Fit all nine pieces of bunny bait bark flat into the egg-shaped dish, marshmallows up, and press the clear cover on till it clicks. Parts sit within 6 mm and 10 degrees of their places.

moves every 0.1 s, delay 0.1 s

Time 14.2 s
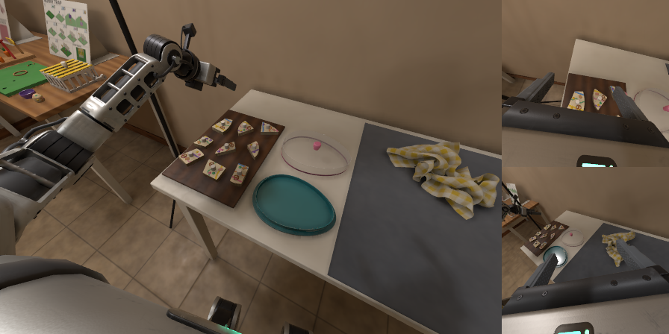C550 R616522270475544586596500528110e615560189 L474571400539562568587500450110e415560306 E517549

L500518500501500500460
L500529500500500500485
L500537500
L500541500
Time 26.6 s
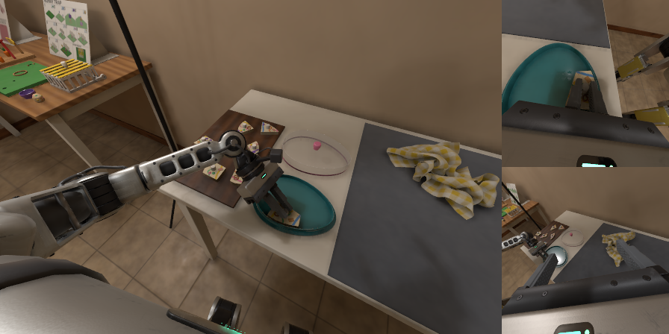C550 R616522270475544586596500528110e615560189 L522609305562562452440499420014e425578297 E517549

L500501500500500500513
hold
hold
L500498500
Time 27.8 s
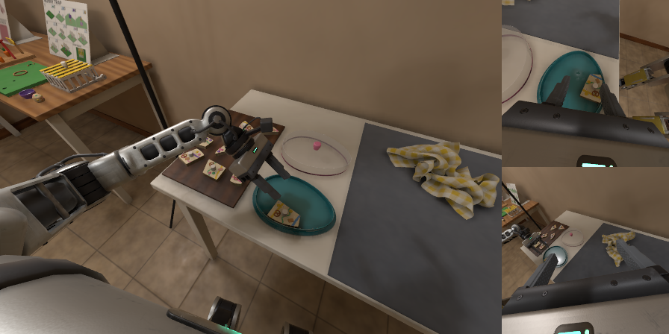C550 R616522270475544586596500528110e615560189 L519596318571562467458500409056e418572299 E517549

L489500537500481500500
L489500537500481500500
L489501537500482500500
L489501537500482500500
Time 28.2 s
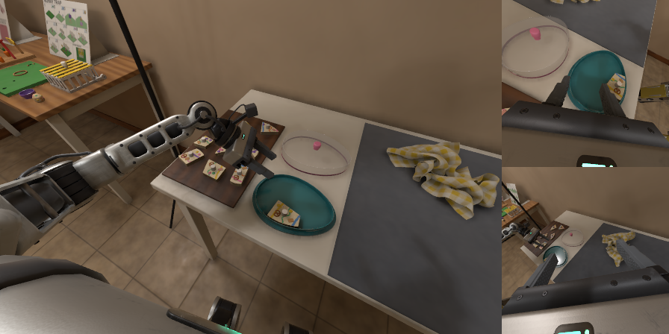C550 R616522270475544586596500528110e615560189 L514596335578562488485500401056e414571298 E517549

L489500537500482500500
L489500537501482500500
L489500537501481500500e500502499
L488500537500481499500
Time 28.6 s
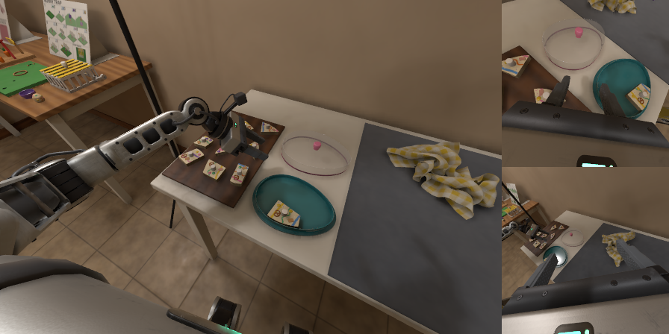C550 R616522270475544586596500528110e615560189 L509596351578562510513500401056e413569298 E517549

L488500537500482499500
L489500537501482500500
L489500536501482500500
L489500536500481500500
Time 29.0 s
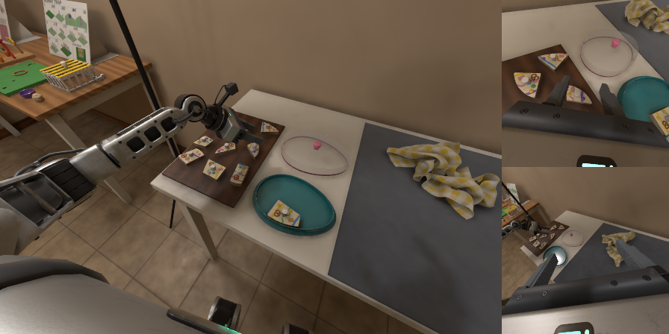C550 R616522270475544586596500528110e615560189 L504596367573561531540500408056e414570299 E517549

L488499537500481500500
L488500537501482500500
L488500537501482500500
L489501535500482500500
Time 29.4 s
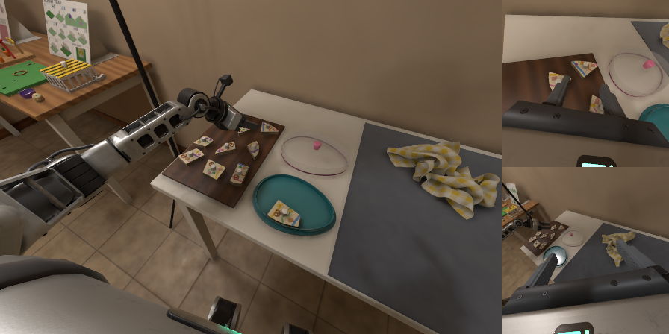C550 R616522270475544586596500528110e615560189 L499595382563561548561499421056e418570301 E517549

L491508529500485500500
L494516520500490501500
L497516509500495501500
L499511502501498500500
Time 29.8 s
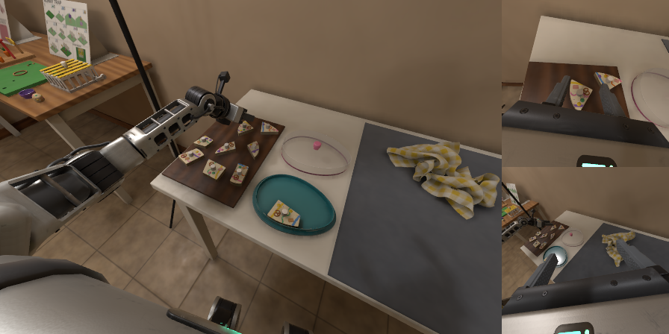C550 R616522270475544586596500528110e615560189 L495599396549561562579500438056e425570304 E517549

L499508500
L500505500
L500503500
L500502500
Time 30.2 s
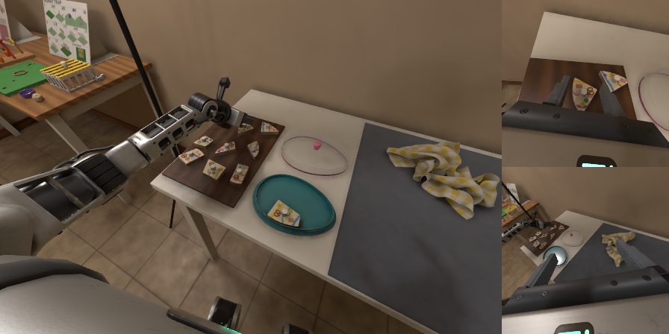C550 R616522270475544586596500528110e615560189 L494603397548561563580500439056e426572303 E517549

hold
hold
hold
L500506499500500500476
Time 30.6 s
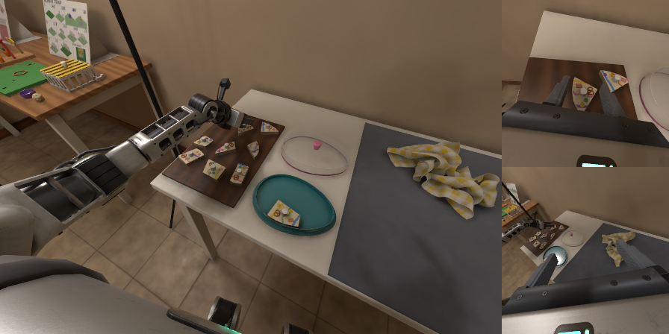C550 R616522270475544586596500528110e615560189 L494603397548561563580500439056e426572303 E517549

L500511499
L500512499
L500509500
L501506500
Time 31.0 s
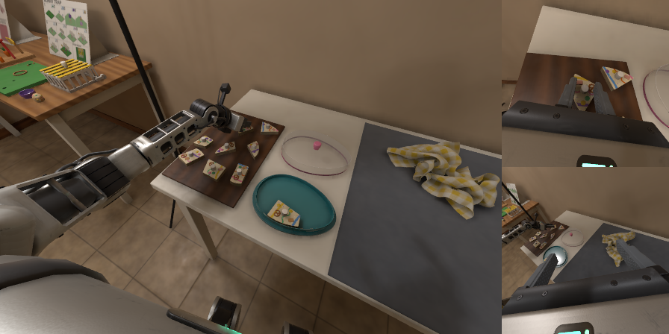C550 R616522270475544586596500528110e615560189 L494607397548561563580500439032e427573303 E517549

L501504500
hold
hold
L499500500500500500477
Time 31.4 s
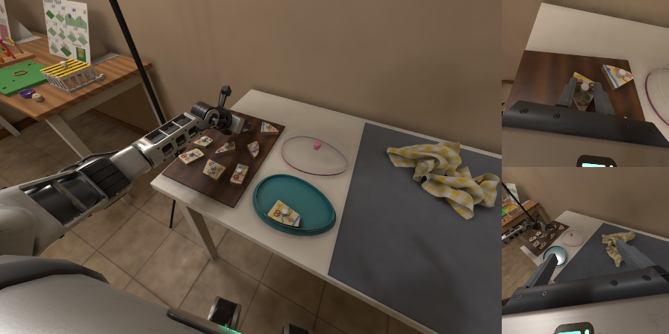C550 R616522270475544586596500528110e615560189 L495609397548561563580500439032e427573302 E517549

hold
L500500500
hold
L500498500
L500489500
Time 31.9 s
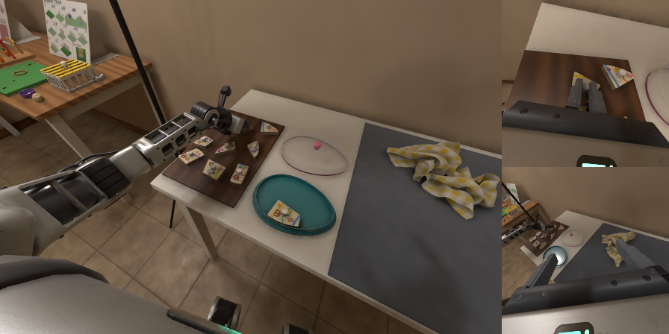C550 R616522270475544586596500528110e615560189 L495609397548561563580500439014e427573302 E517549

L501477499500501500500
L504467492500505500500
L507464485500509500500
L511475476500513500500
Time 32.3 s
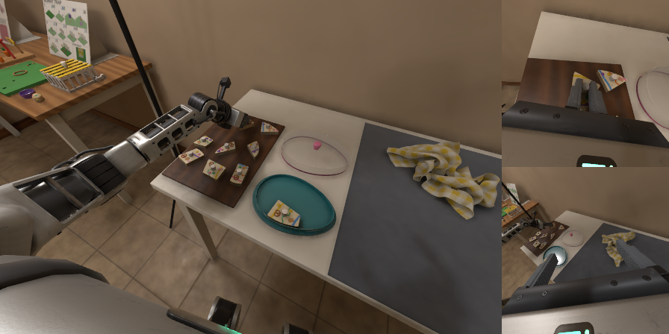C550 R616522270475544586596500528110e615560189 L495600395550561562578500437014e425571303 E517549

L514489470499516500500
L515498468499518500500
L516500468500519500500
L515500468500518499500
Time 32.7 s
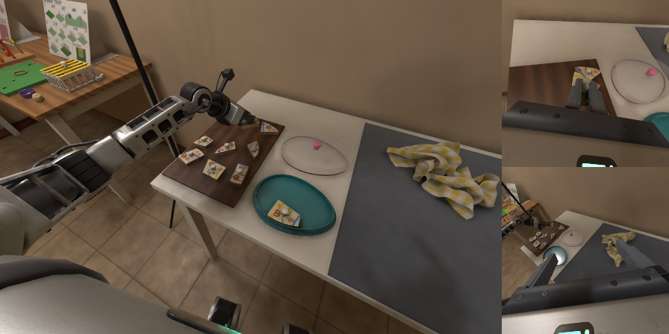C550 R616522270475544586596500528110e615560189 L500593385561561551564500423014e419569303 E517549

L515500468500518499500
L515500468500518500500
L515500468499518500500
L515500467499518500500
